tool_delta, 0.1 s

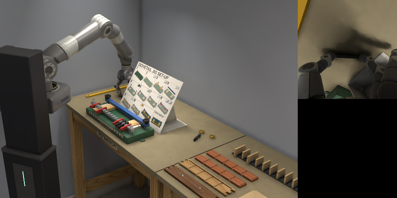R -134 1029 2393, 0 100 0, 93 0 -37, 73, tips 0 -49 176, 30 125 157, 0 47 178, -30 122 159. Base. Camera 1053, 0 40 91, 100 0 0

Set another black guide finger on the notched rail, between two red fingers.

R500499501501500500491t500505500i500499500m500496500r500503497 B500500500
